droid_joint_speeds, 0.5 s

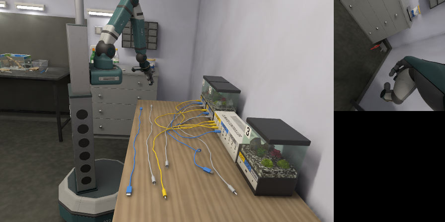R joints -23 25 145 -24 -45, 416 134 77, 25 -36 -90, 53 83 -18, 12, tips 17 28 106, 18 66 107, 6 43 74. Torso joints 659. Base. Camera -169 -1361 491, 41 84 -35, 91 -41 8

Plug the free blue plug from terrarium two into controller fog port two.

[0.00, 0.00, 0.00, 0.00, 0.00, 0.88, 0.000, 0.000, 0.000, 0.000, 0.000, 0.000, 0.000, 0.000, 0.000, 0.000, -0.002, 0.000, -0.525]
